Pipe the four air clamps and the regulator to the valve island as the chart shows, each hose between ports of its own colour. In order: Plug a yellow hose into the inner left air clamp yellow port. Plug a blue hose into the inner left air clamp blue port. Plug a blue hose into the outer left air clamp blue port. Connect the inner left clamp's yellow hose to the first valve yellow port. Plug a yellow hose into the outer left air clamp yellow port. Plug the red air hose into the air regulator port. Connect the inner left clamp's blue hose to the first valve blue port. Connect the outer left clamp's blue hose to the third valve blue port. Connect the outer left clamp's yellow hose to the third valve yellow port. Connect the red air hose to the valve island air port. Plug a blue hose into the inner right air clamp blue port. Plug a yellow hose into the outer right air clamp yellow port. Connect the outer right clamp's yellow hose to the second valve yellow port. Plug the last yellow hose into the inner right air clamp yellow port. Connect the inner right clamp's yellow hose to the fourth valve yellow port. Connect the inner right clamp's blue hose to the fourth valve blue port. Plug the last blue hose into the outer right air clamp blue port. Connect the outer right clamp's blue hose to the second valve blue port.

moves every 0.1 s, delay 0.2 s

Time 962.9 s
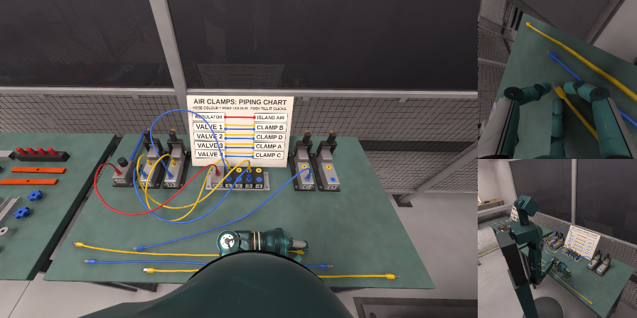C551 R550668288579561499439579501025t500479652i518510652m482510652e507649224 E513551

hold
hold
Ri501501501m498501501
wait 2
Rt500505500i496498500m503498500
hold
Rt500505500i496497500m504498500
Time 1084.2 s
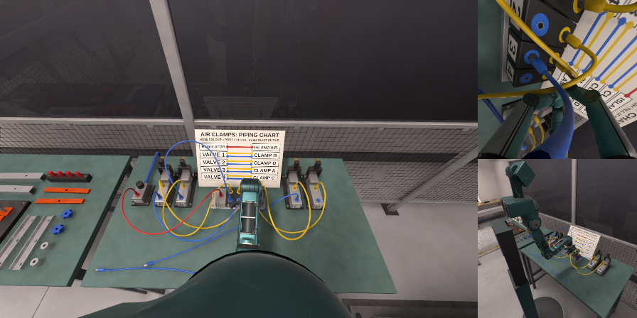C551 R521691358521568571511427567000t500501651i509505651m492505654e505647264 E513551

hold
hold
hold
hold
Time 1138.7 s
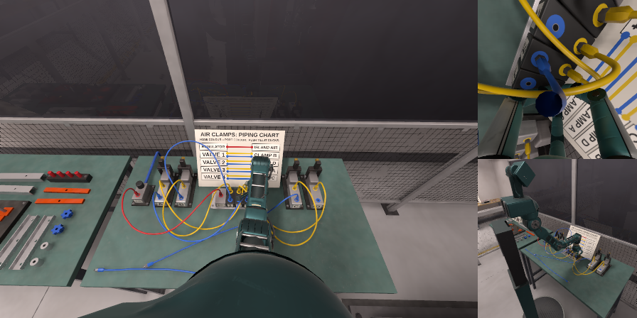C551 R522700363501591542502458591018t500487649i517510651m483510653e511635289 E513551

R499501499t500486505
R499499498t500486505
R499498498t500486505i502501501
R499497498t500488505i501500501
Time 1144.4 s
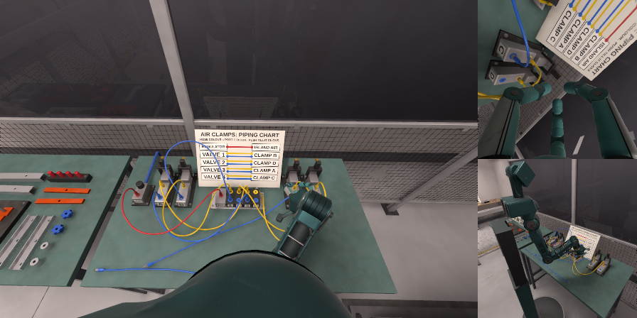C551 R556660341509553585491416553026t500479652i519511653m482511653e515648257 E513551

hold
R498500501499497498500
R495501503498493496500
R491503505496487492500
R488504507495482488500
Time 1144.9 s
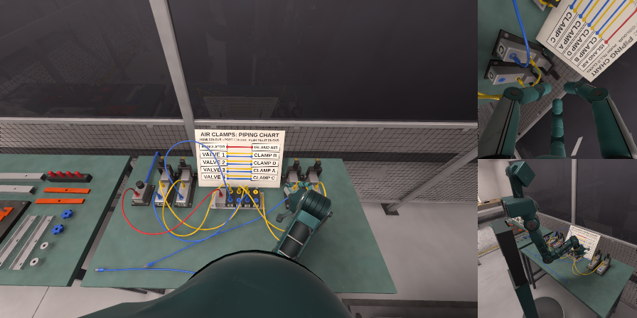C551 R555660342505554584484418554026t500479652i519511653m482511653e515648257 E513551

R485505508493478486500
R482506509491475484500
R482507510489474484500
R482508511488473485500
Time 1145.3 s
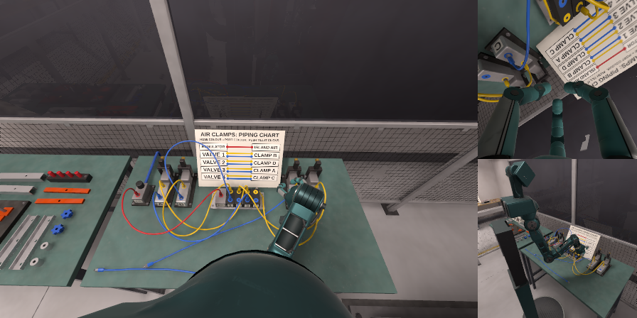C551 R547663345490564576448431551026t500479652i519511653m482511653e515647261 E513551

R484509511486473485500
R485510510485474486500
R485510509483475487500
R485511508482475488500
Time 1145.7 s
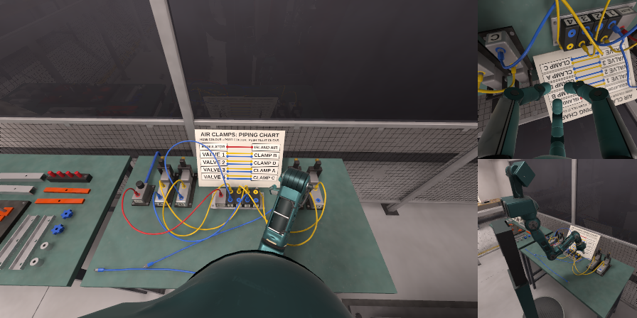C551 R541667349480580557421452539026t500479652i519511653m482511653e516645270 E513551

R486511507480476489500
R487511506479478489500
R488514504481481491500
R490518502484484493500
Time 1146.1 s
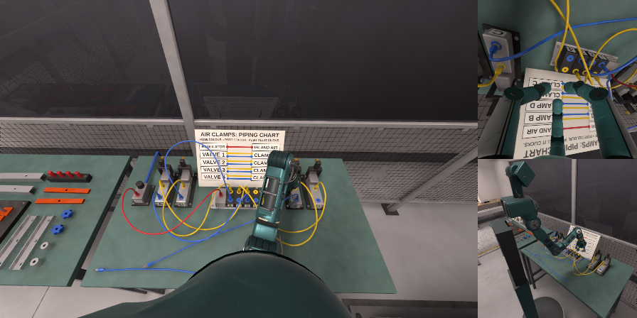C551 R534673351481596519404478515026t500479652i519511653m482511653e514639282 E513551

R493521501488489495500
R496521501492493496500
R498518499
R499514499
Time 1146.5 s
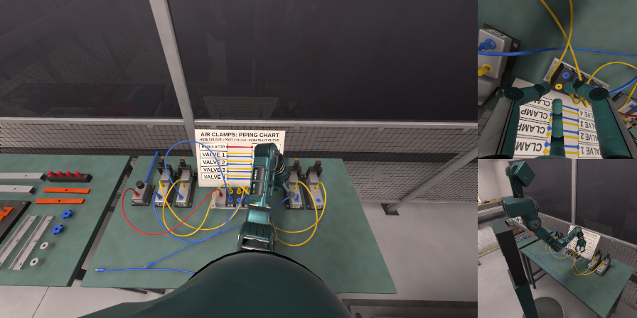C551 R532681351486599501401486504026t500479652i519511653m482511653e512636288 E513551

R500508500
hold
hold
hold
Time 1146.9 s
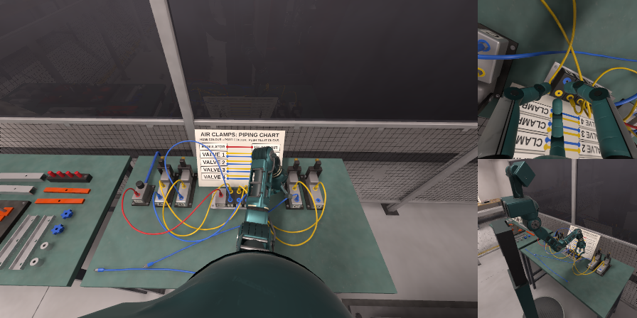C551 R532685351486599500401486503026t500479652i519511653m482511653e511637287 E513551

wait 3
R500501495499497499500
R500502489498495497500
R501504481496491495500
R501505473494488494500
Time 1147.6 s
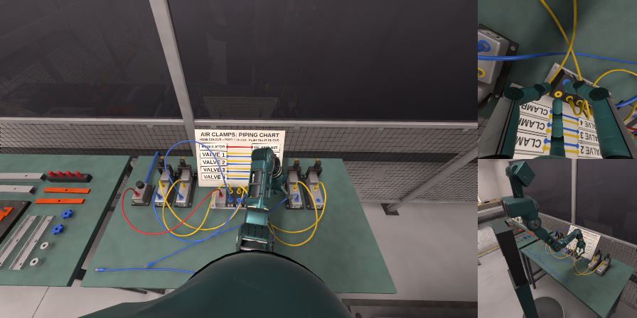C551 R532685349488599499401488500026t500479652i519511653m482511653e511638285 E513551

R501507468494486492500
R501507467494485492500
R501508466493485492500
R502508467493485491500
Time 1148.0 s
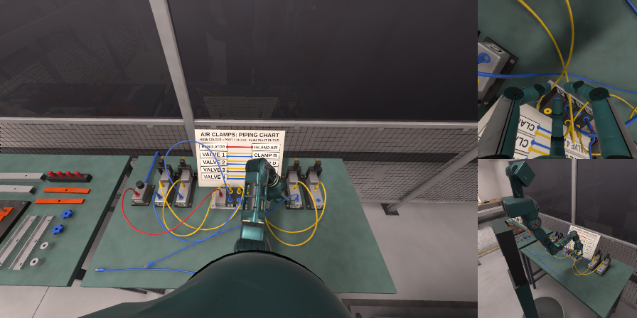C551 R533688336500599489402498480026t500479652i519511653m482511653e507644275 E513551

R501507469493486492500
R501506471494487493500
R501505477496490494500
R501504484497493496500
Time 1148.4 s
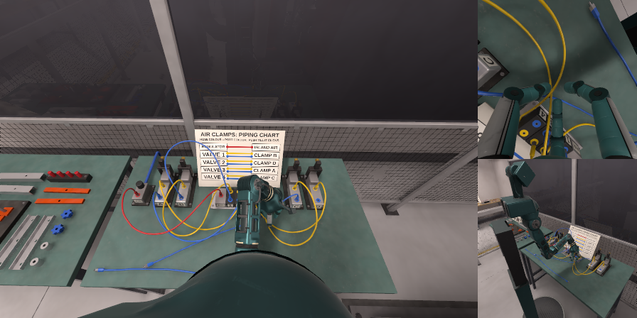C551 R534691320517597480410507458026t500479652i519511653m482511653e505648261 E513551

R500502493
hold
hold
hold
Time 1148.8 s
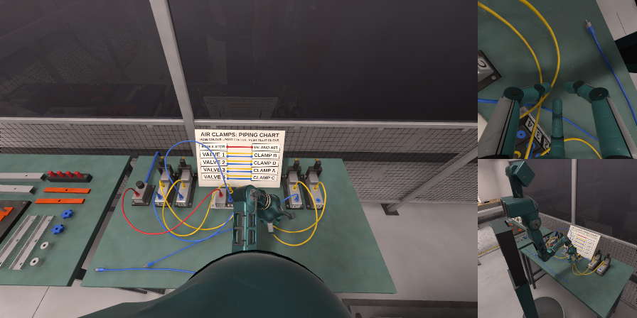C551 R534691318520596479412508454026t500479652i519511653m482511653e504649257 E513551

hold
hold
hold
hold
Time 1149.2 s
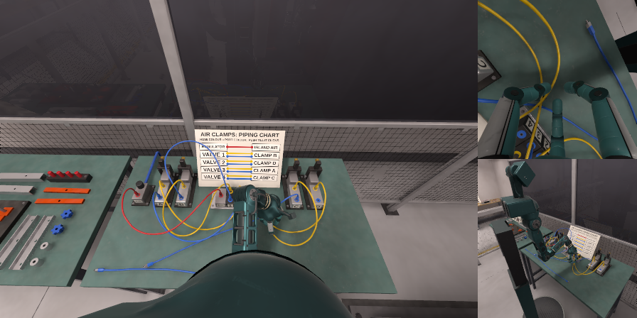C551 R534692318520596479412508454026t500479652i519511653m482511653e504649257 E513551

R500504500501499501500
R500508500503499502500
R500513499505499503500
R501517499507498504500
R501519499508498505500
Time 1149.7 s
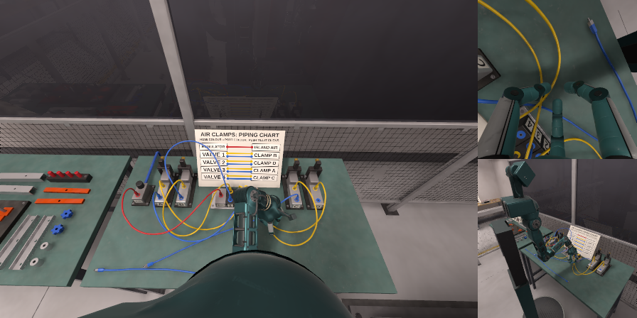C551 R534694318518597482412508453026t500479652i519511653m482511653e504649254 E513551

R501519499507498505500
R501518500506498504500
R501516500506498503500
R500514500
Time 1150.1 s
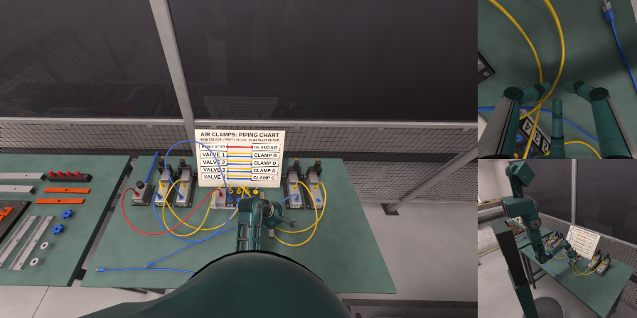C551 R534702318512599493413507451026t500479652i519511653m482511653e504650248 E513551

R500511500
R500507500
R500505500
hold
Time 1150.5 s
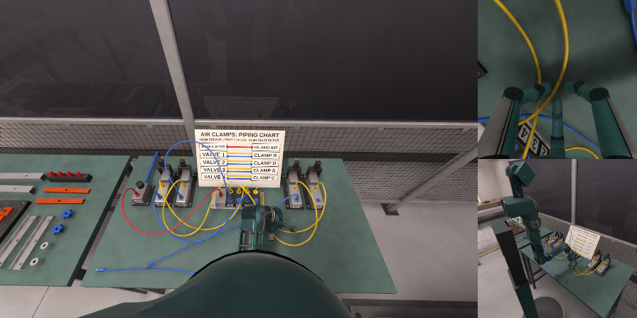C551 R534708318510599497413507451026t500479652i519511653m482511653e504650246 E513551

hold
hold
Rt500505500i495497500m505497500
hold
Rt500505500i495497500
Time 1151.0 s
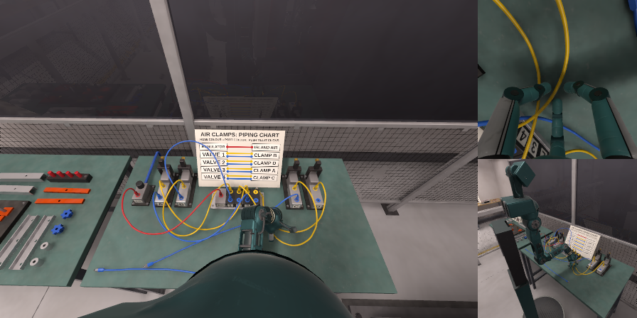C551 R534709318510599497413507451022t500481652i517510653m483510653e504650246 E513551

Rt500505500i494497499m505497499
Rt500505500i495497499m505497499
Rt500505500i495497500m505497500
Rt500505500i495497500
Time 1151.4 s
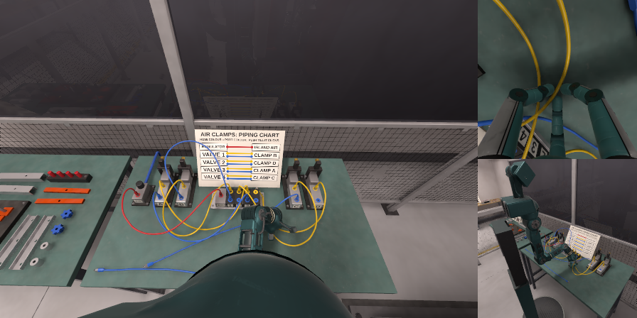C551 R534709318510599497413507451011t500486653i512507653m488507652e504650246 E513551

Rt500506500i494496499m505497500
Rt500507499i492495498m506496499
Rt500502499i495497498m507496499
Rt500508496i491495495m508496496
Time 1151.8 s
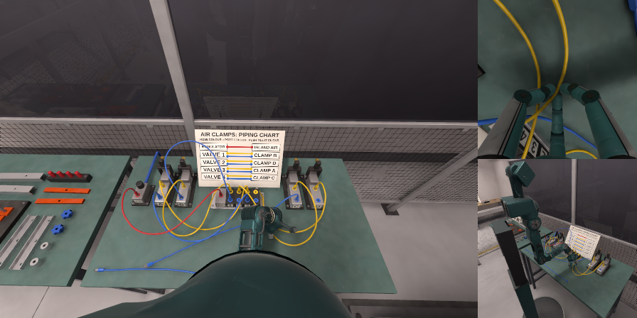C551 R534709318510599497413507451009t500488655i512507655m489506655e504650246 E513551

Rt500513494i485492492m513493492
Rt500517492i481489489m517490489
Rt500517492i481489489m518490489
hold
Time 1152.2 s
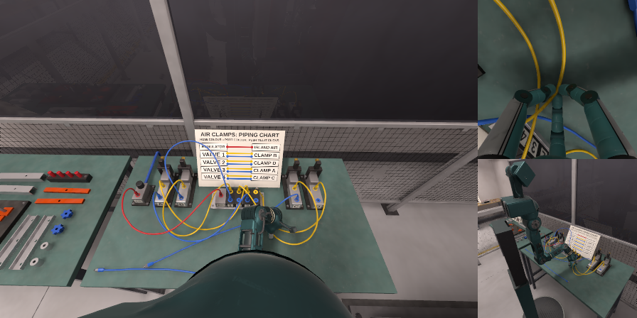C551 R534709318510599497413507451005t500488654i509505654m491505654e504650246 E513551

hold
hold
hold
R501499499
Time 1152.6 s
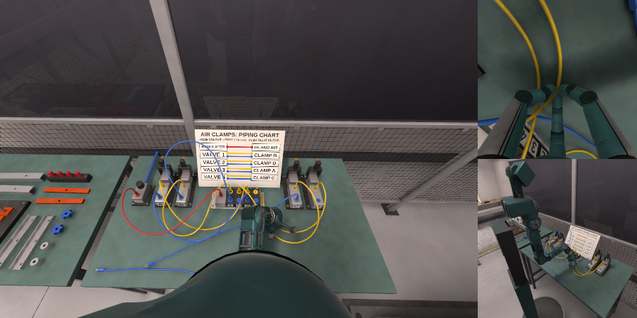C551 R534709318510599497413507451005t500489654i509505654m491505654e504650246 E513551

R501496498
R502492496
R503488495
R503485493
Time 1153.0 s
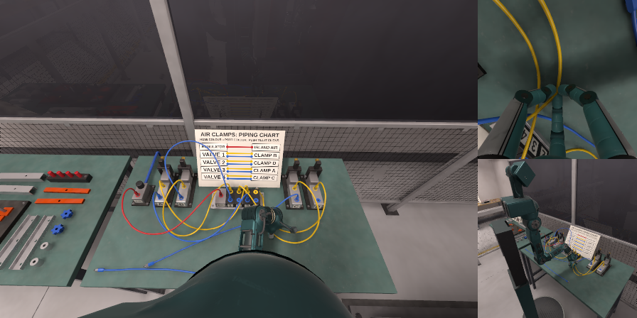C551 R535707317510599497413507451005t500489654i509505654m491505654e504650245 E513551

R504483492
R505482490
R505482488499499499500
R505481485498499499500
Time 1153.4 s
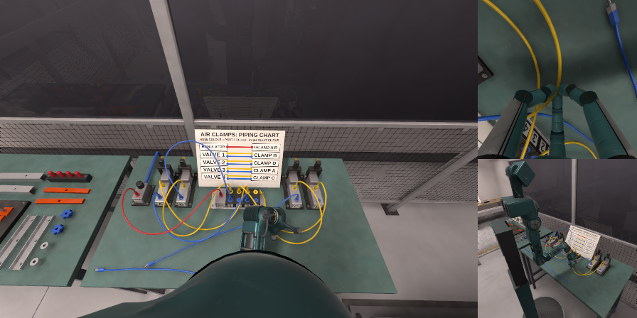C551 R537699313510599497413507450005t500489654i509505654m491505654e504650242 E513551

R506480484497499499500
R507480482497499498500
R506481481497498498500
R505483479496497498500
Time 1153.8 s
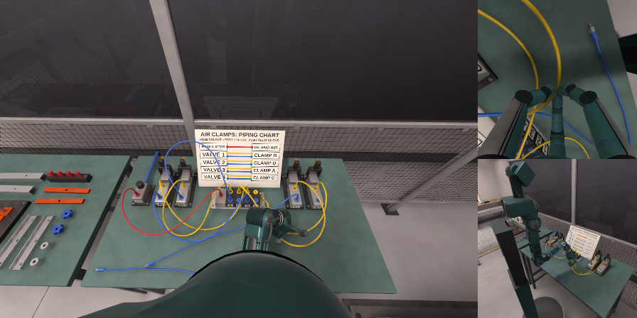C551 R539690306512599494415507448004t500489654i509505654m491505654e503650238 E513551

R504485477496497498500
R503488476496496498500
R502490477497496498500
R502492480497496498500
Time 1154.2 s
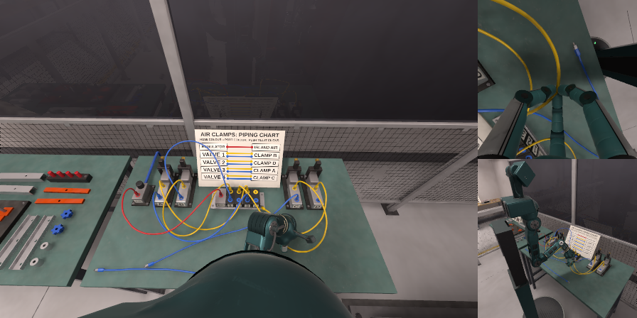C551 R541684297515598490417507444004t500489654i509505654m492505654e501650232 E513551

R501494486
R501496492499499499500
hold
R500500500
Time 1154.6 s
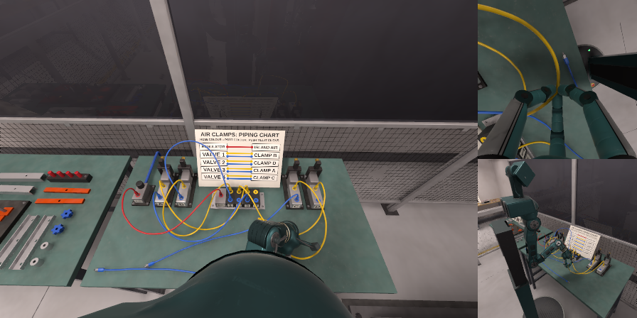C551 R541682290518598488420507441004t500489654i509505654m492505654e499649228 E513551

hold
hold
hold
hold
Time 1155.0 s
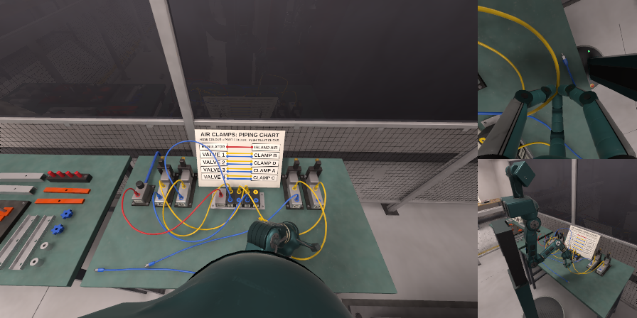C551 R541682290518598488420507441004t500489654i509505654m492505654e499649227 E513551

hold
hold
hold
R503498500500501500500
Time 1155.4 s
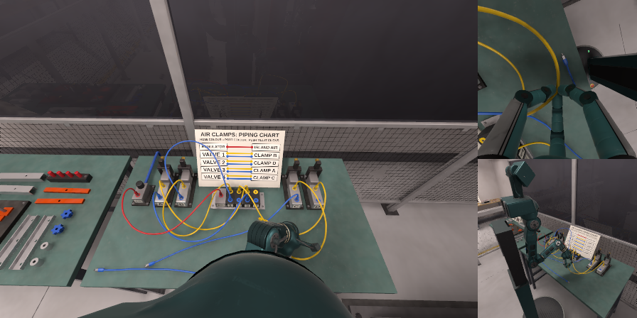C551 R541682290518598488420507441004t500489654i509505654m492505654e499649227 E513551

R506495501501502500500
R510491503502504500500
R513488505503505500500
R516486505503505501500
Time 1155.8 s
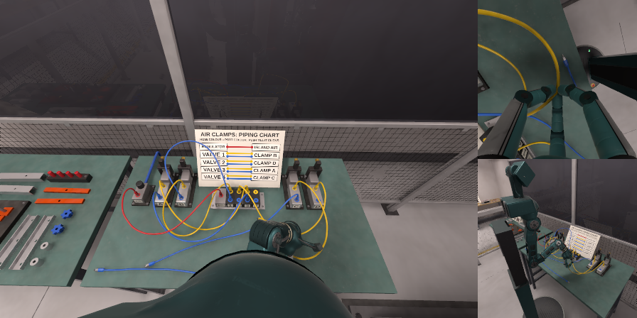C551 R544680291518598488418508443004t500489654i509505654m492505654e500649230 E513551

R516485505504506501500
R513483504504505500500
R510482504505503499500
R506480502505502499500
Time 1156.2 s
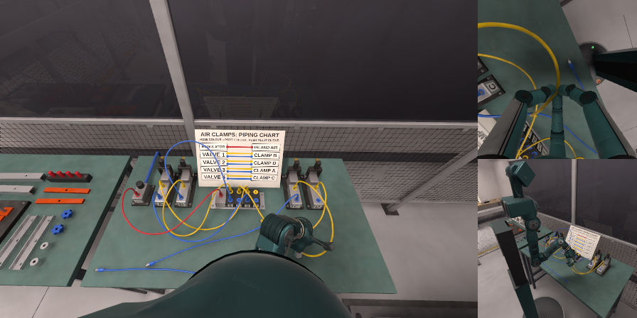C551 R550673293516598493414510451004t500489654i509505654m492505654e501650236 E513551

R503478501505500499500
R502477501506499499500
R502478501506499499500
R501483501505500499500
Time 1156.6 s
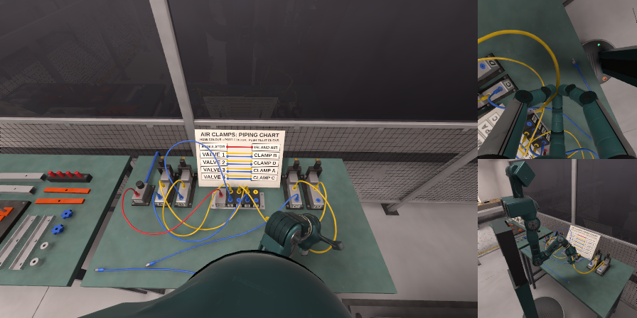C551 R552663294518598502414516452004t500489654i509505654m492505654e502650239 E513551

R501491500
hold
R500500500
hold
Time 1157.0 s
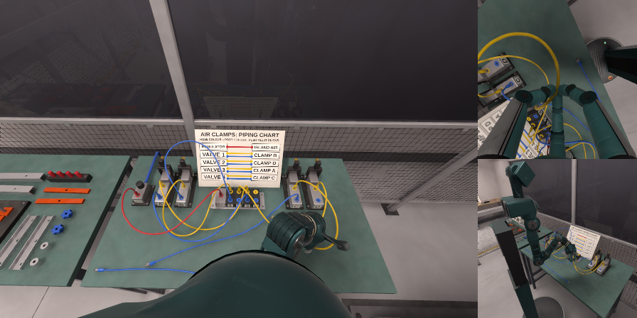C551 R552659294518598505414518453004t500489654i509505654m492505654e503650240 E513551

hold
hold
hold
hold
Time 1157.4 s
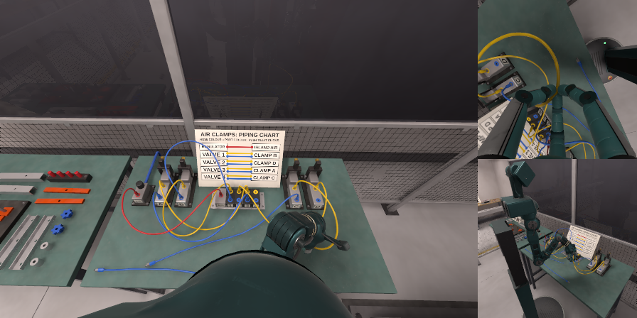C551 R552659294518598505414518453004t500489654i509505654m492505654e503650240 E513551

hold
hold
hold
hold
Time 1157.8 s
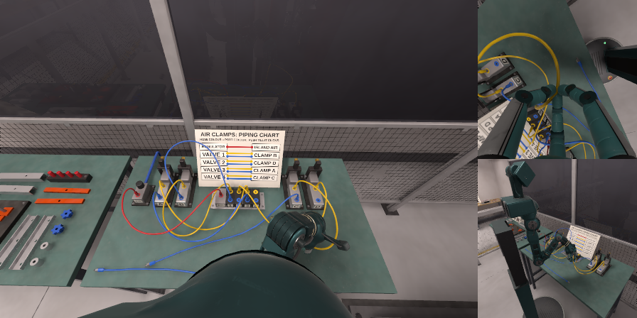C551 R552659294518598505414518453004t500489654i509505654m492505654e503650240 E513551

hold
hold
hold
hold
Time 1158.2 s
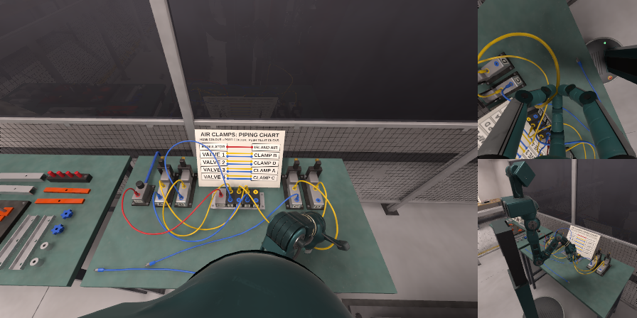C551 R552659294518598505414518453004t500489654i509505654m492505654e503650240 E513551

hold
hold
hold
hold
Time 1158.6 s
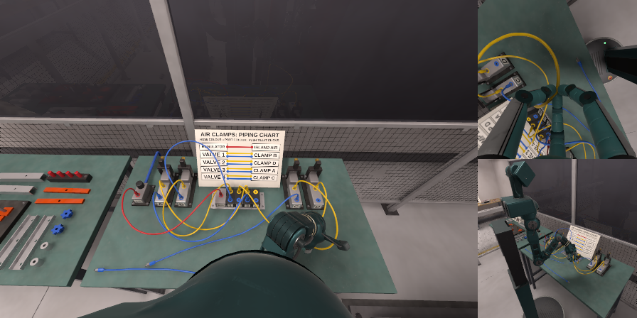C551 R552659294518598505414518453004t500489654i509505654m492505654e503650240 E513551

hold
hold
hold
hold
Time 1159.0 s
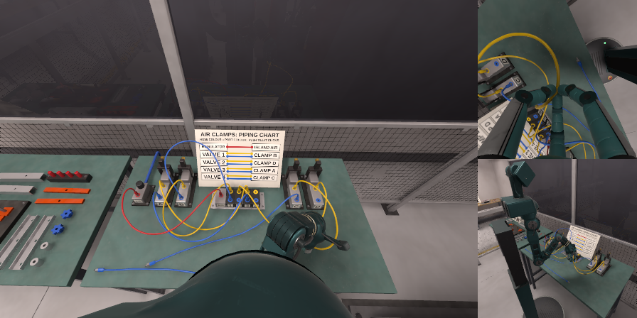C551 R552659294518598505414518453004t500489654i509505654m492505654e503650240 E513551

hold
hold
hold
hold
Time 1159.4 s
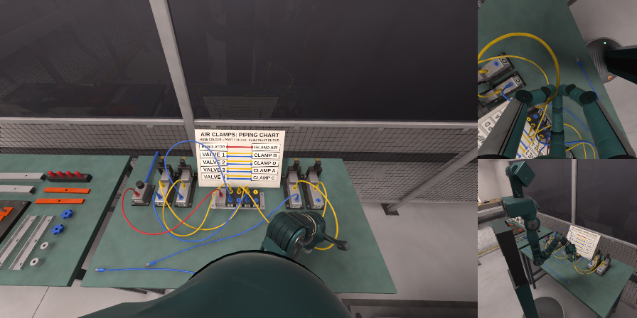C551 R552659294518598505414518453004t500489654i509505654m492505654e503650240 E513551

hold
hold
hold
hold
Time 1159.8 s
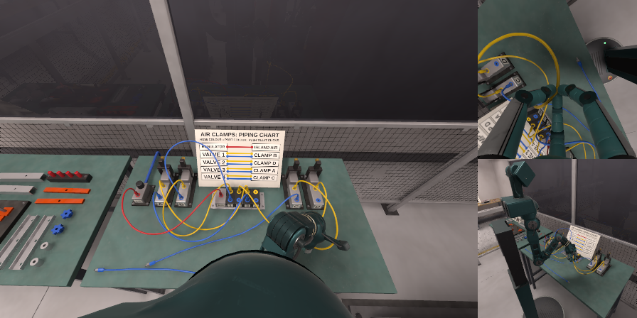C551 R552659294518598505414518453004t500489654i509505654m492505654e503650240 E513551

hold
hold
hold
hold
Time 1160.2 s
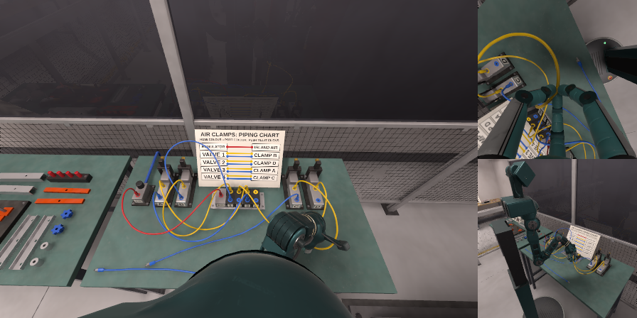C551 R552659294518598505414518453004t500489654i509505654m492505654e503650240 E513551

hold
R497500501498498499500
R493500501496496497500
R486501503493494494500
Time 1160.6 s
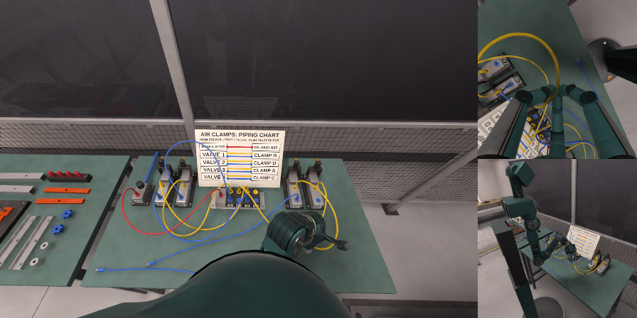C551 R551659295519598503415518451004t500489654i509505654m492505654e503650241 E513551

R481502503490492491500
R478503503489490490500
R477503504488489489500
R476503504489488490500
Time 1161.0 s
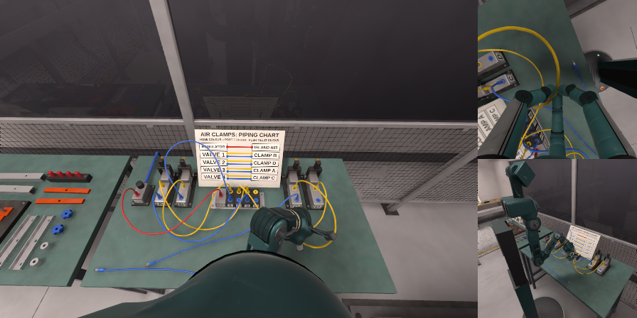C551 R545660295530595494423521440004t500488654i509505654m492505654e503650238 E513551

R475502502491488491500
R473503500494487493500
R470503500495485495500
R469502500496485496500
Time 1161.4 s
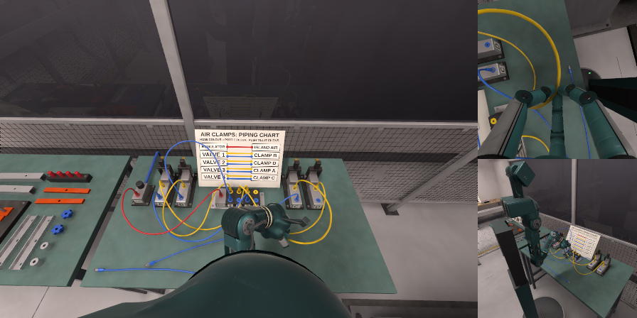C551 R534661296546588488439522424004t500488654i508505654m492505654e504650235 E513551

R469502499497485496500
R469503499498485496500
R469502498498486497500
R469501497498487499500
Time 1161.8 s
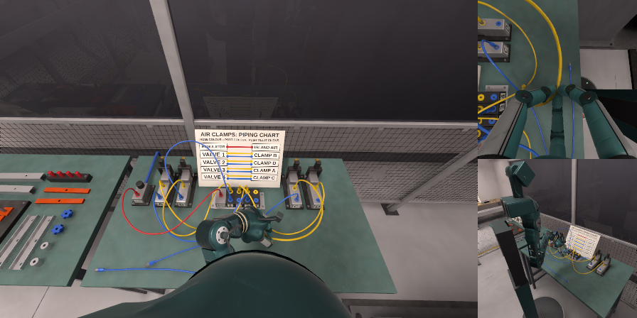C551 R521662296554584496460522411004t500488654i508505654m492505654e508650232 E513551

R470501497499488500500
R470501497500489501500
R469500496500490501500
R469500496499490501500
